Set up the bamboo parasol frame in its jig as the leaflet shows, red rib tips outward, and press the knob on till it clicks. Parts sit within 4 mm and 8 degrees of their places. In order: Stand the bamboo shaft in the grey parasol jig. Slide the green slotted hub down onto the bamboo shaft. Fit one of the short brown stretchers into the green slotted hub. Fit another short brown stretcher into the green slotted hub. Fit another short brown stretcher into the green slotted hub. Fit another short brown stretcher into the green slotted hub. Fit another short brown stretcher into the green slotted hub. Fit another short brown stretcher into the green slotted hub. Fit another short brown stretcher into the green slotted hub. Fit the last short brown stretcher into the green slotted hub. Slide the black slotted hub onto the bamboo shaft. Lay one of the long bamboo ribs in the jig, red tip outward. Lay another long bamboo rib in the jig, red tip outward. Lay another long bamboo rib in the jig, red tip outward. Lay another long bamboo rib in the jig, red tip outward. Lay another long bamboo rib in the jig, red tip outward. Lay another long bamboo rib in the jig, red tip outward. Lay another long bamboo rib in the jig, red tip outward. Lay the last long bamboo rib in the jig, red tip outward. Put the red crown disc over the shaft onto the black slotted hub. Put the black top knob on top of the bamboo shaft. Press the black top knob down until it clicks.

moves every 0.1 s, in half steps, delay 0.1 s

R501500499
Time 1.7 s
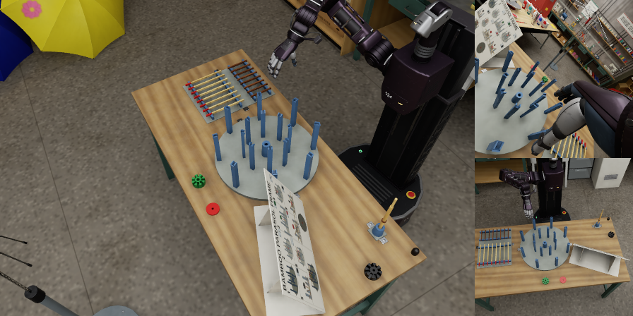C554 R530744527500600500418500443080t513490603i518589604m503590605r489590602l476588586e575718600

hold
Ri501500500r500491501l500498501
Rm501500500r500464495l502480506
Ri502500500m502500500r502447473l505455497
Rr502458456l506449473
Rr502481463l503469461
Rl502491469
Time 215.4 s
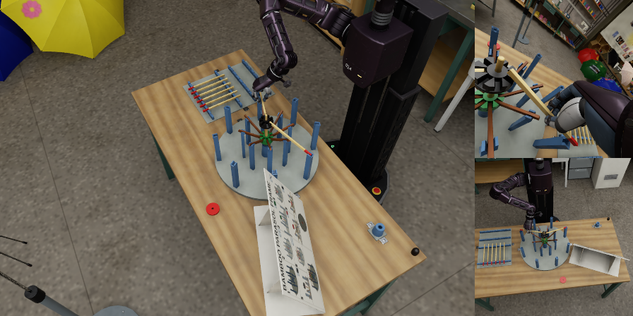C554 R508776519502600499400502492003t512530604i520545606m505546605r492534551l482534546e518698580

R501502499499500501500
hold
hold
hold
R504502499500498503500
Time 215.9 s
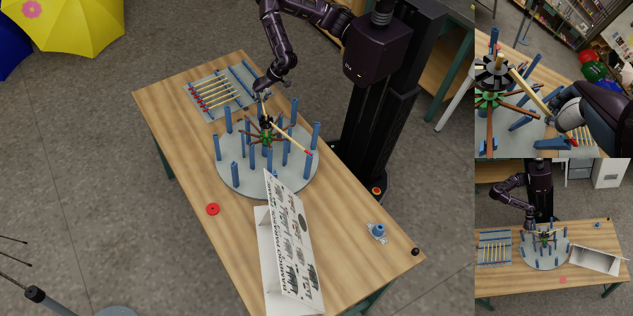C554 R508776520501600498400501491003t512530604i520546606m505546605r492534551l482534546e517698580

R504504499
R504508499
R501512499
R501510496
R503506492
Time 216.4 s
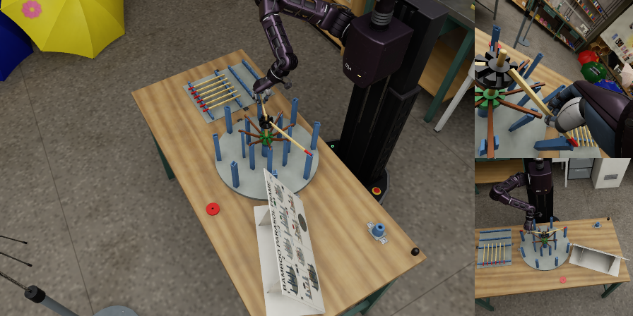C554 R508778520500600498400500490003t512530604i520546606m505546605r492534551l482534546e517699579

R504506493
R504508496
R503506500
hold
R501500499
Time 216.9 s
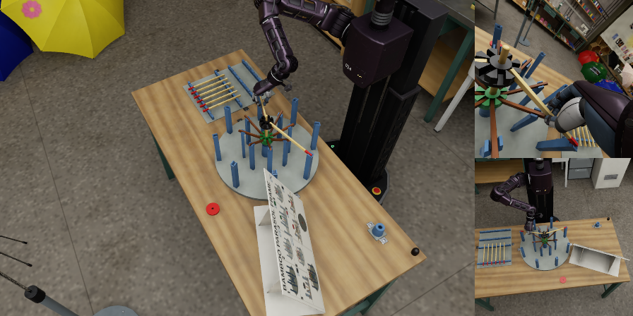C554 R508780519500600498400500490003t512530604i520546606m505546605r492534551l482534546e516701578

R501500499
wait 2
R503500500
R503502500t501503500m500499500
Rt500501500i500499500
Rt500499500i500501500m500501500
Rt500497500i500503500m500503500
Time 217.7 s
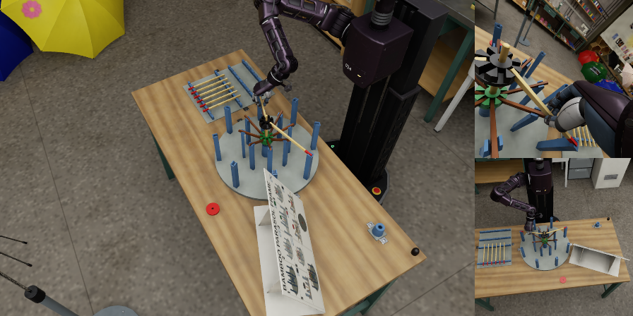C554 R508781519500600498400500490004t512530604i520546606m505546605r492534551l482534546e516701578

Rt500496500i500505500m500505500
Ri500505500m500505500
Rt500499500i500505500r500500502l500500501
Rm500502500r500499502l500499502
Rr500499502l500499502
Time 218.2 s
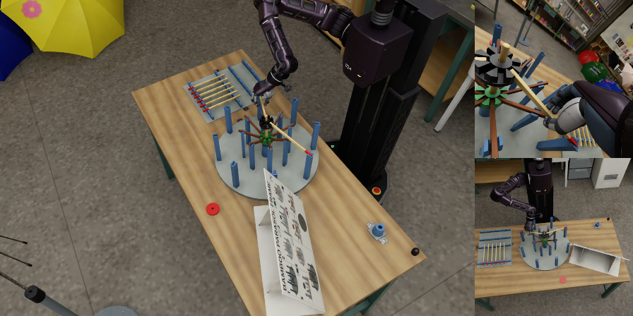C554 R508781519500600498400500490014t512526604i520552606m505552605r492534552l482534547e516701578

Rm500501500r500500502l500499502
Rr500500502
Rl500500501
Rt500499500
Rr500500501
R501486499
R501464499
R493454513499504501500
R473460538496514501500e514482554
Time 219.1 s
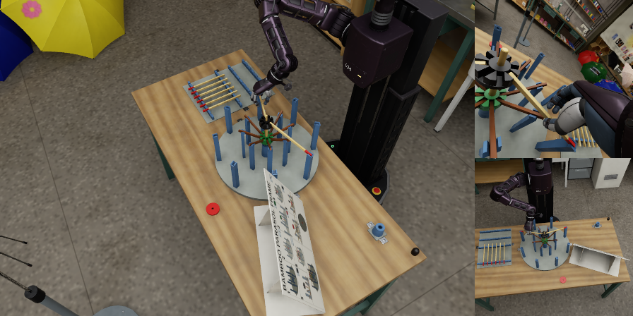C554 R508778519500600498400500491015t512525604i520553606m505553605r492533555l482533550e517700579

R453482564494526500500e511500571
R439504580494532500500e507520581
R435520588494534500500e505534579
R433528589493536501500e507538575
R436536586492536503500e508540565
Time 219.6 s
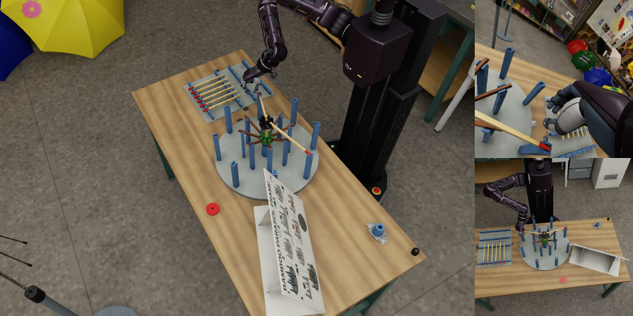C554 R496775534499600493401500511015t512525604i520553606m505553605r492533555l482533550e519701595

R438542582493534504500e508550562
R438546582494534506500e508562559
R436548583496534504500e510570555
R438548585496534504500e511568548
R438548585496534507500e513560541
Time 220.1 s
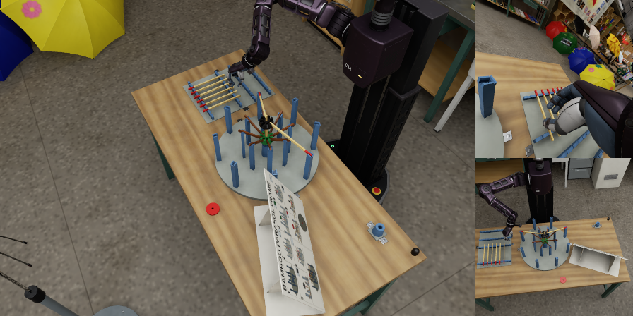C554 R480785555494599488408499540015t512525604i520553606m505553605r492533555l482533550e521714611

R439546583496534507500e513550533
R439546580494534506500e508540520
R438546582494534506500e506540514
R436546580494532506500e500536506
R439546580494532506500
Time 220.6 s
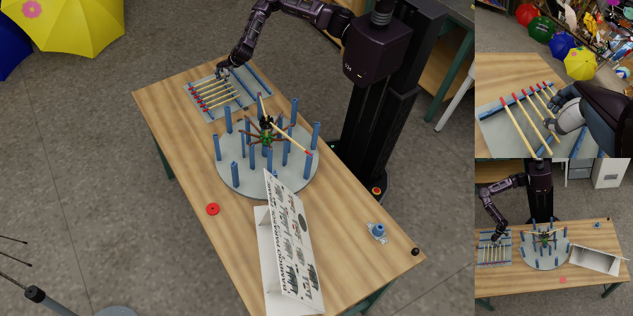C554 R463797576487598486424499565015t512525604i520553606m505553605r492533555l482533550e523726617

R438546579493534507500
R443544573496532507500
R448540566496528507500
R456534552496522504500
R466532540496518504500
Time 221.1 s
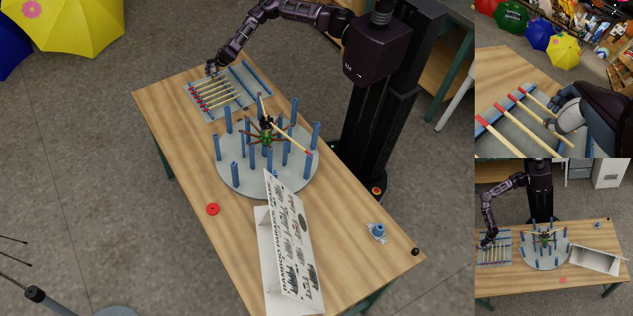C554 R448809596479597487444499583015t512525604i520553606m505553605r492533555l482533550e521733614

R479526524497512503500
R490520510
R499512501
R501506499
hold
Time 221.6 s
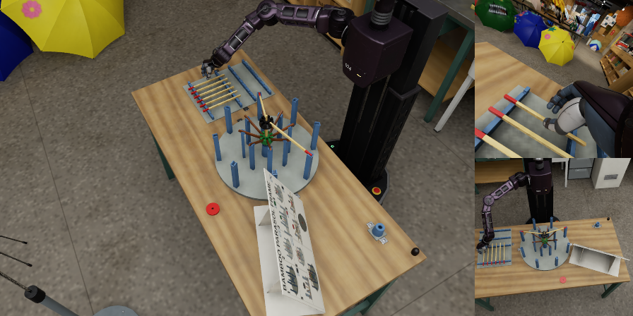C554 R443815602476596486451500587015t512525604i520553606m505553605r492533555l482533550e519738610

hold
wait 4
R501496499
hold
hold
hold
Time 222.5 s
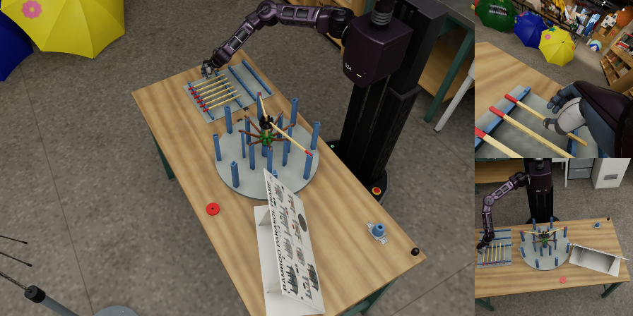C554 R443815602476596486451500587015t512525604i520553606m505553605r492533555l482533550e519738609

R500514500500502500500
R500530503
R500538503
R500532503
R501522501501502501500
R501512499
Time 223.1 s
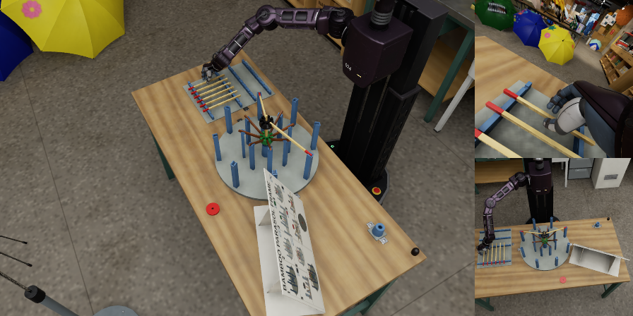C554 R442822603476596487452500588015t512525604i520553606m505553605r492533555l482533550e518742606

R501504499
hold
hold
Rt500504500i500494499m500495500
hold
Rt500504500i500494500m500495500
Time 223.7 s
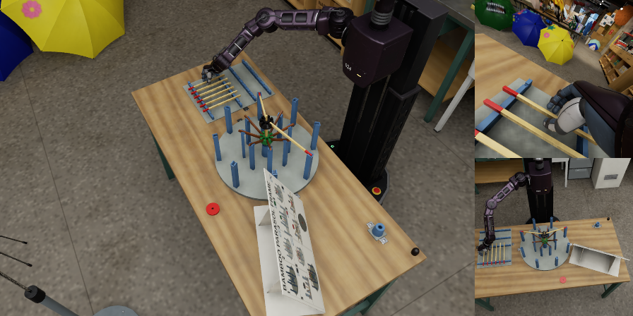C554 R442824603476596487453500588014t512526604i520552606m505552605r492533555l482533550e518744605

Rt500504500i500496500m500495500
Rt500504500i500495500m500495500
Rt500504500m500495500
Rt501503499i499498499m500498499r500500499
R503500497t501504498m500499498r500500498l501500498
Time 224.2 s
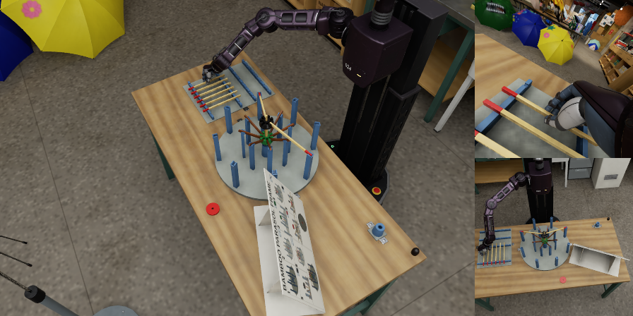C554 R442824603476596487453500588003t512530605i521546606m505546606r492533555l482533550e518744605

hold
Rr500500498
Rr500500498l500501498
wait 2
R504474499i500497499r499501499
R507450493500498500500
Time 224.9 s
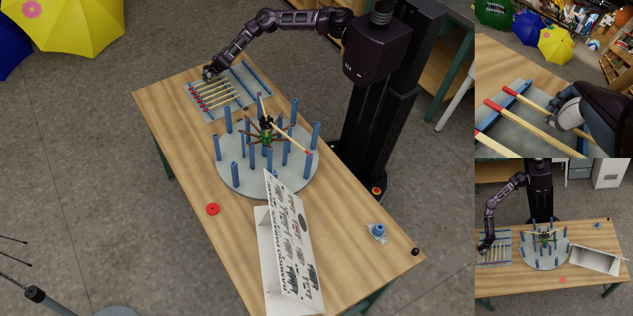C554 R442824603476596487453500588003t513531604i520546605m506547605r492533552l482534546e518744605

R517434469501492499500
R531434443503486497500
R540436421503482497500e508458523
R545438412503478497500e504464516
R547440408503478494500e501466507
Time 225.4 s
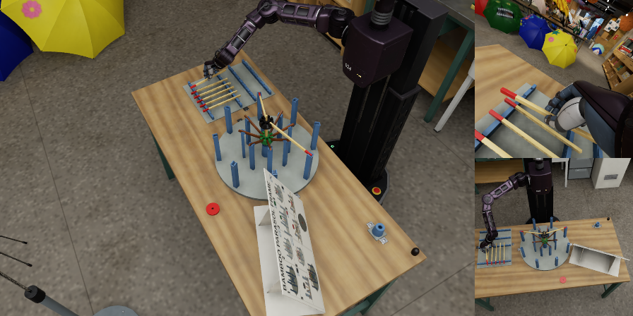C554 R447810594478597487446499584003t513530604i520546605m506547605r491534551l482534546e520735612

R550442408503478494500
R548442407503478494500
R548442407504476496500
R548440407504478496500
R548442407504478496500e487460470
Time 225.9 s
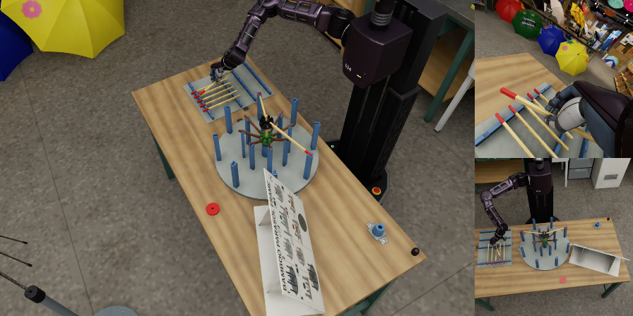C554 R459796571484598486431499572003t513530604i520546605m506547605r491534551l482534546e520728611

R548440407503478494500e485450459
R548440407503478494500e486438452
R548442407503478494500e489430443
R547442408504478496500e493422434
R548446407504476496500e499422428
